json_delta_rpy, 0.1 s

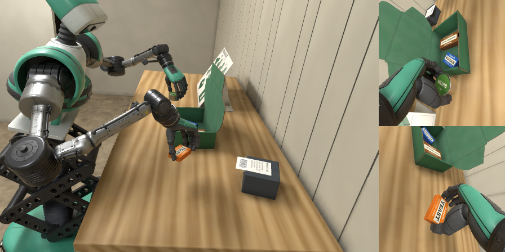R 480 -318 110, 16 -14 -98, 63 77 -1, 64, tips 16 7 124, 21 86 125, 4 86 125, -13 81 122, -27 83 109. L 506 179 120, 18 10 -98, -49 87 1, 48, tips 15 -14 124, 21 -78 125, 4 -76 125, -12 -70 122, -27 -72 109. Base. Camera 356 -1090 589, 16 88 -44, 99 -14 9

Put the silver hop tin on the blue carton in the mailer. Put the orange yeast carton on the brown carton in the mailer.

{"right": {"position": {"x": 8.8, "y": 21.6, "z": 2.4}, "rotation": {"roll": -0.1, "pitch": 0.0, "yaw": 2.3}, "grip": 0.51}, "left": {"position": {"x": 9.0, "y": -21.1, "z": 1.1}, "rotation": {"roll": 0.4, "pitch": 0.0, "yaw": 2.2}, "grip": 0.35}}
